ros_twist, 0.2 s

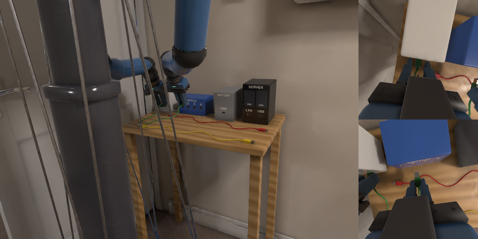R 493 102 79, 41 0 -91, 1 -100 1, 15. L 531 252 53, 41 1 -91, 1 -100 0, 33. Base. Camera -493 -494 369, 80 51 -31, 52 -85 -6

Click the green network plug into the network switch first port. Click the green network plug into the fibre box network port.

right_twist: {linear: {x: 0.008, y: 0.031, z: -0.021}, angular: {x: 0.00, y: 0.00, z: 0.00}}
right_gripper: {position: 0.000}
left_twist: {linear: {x: -0.021, y: 0.004, z: 0.044}, angular: {x: 0.00, y: 0.00, z: 0.00}}
left_gripper: {position: 0.033}
cmd_vel: {linear: {x: 0.000, y: 0.000}, angular: {z: 0.00}}
